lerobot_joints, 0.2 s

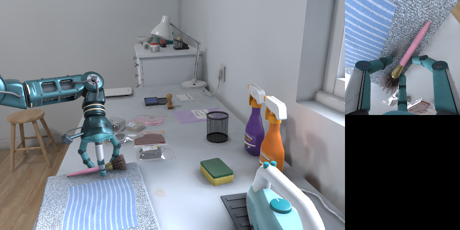R joints 19 -4 93 -38 -101 -74, 293 -143 35, 0 0 -100, 62 79 0, 52, tips 0 -34 152, 30 17 152, -30 17 152. Torso joints 757. Camera -171 -767 453, 75 57 -34, 59 -81 -4
{"j1.pos": 18.9, "j2.pos": -4.3, "j3.pos": 92.8, "j4.pos": -38.0, "j5.pos": -100.8, "j6.pos": -74.0, "grip.pos": 35, "thumb_x.pos": 0.0, "thumb_y.pos": -34.3, "thumb_z.pos": 152.4, "index_x.pos": 29.6, "index_y.pos": 17.1, "index_z.pos": 152.3, "middle_x.pos": -29.6, "middle_y.pos": 17.1, "middle_z.pos": 152.3, "t1.pos": 756.8}

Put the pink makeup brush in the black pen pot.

{"j1.pos": 18.9, "j2.pos": -4.1, "j3.pos": 91.4, "j4.pos": -37.9, "j5.pos": -99.9, "j6.pos": -73.3, "grip.pos": 35, "thumb_x.pos": 0.0, "thumb_y.pos": -34.5, "thumb_z.pos": 152.5, "index_x.pos": 29.8, "index_y.pos": 17.5, "index_z.pos": 152.4, "middle_x.pos": -29.8, "middle_y.pos": 17.5, "middle_z.pos": 152.4, "t1.pos": 756.7}
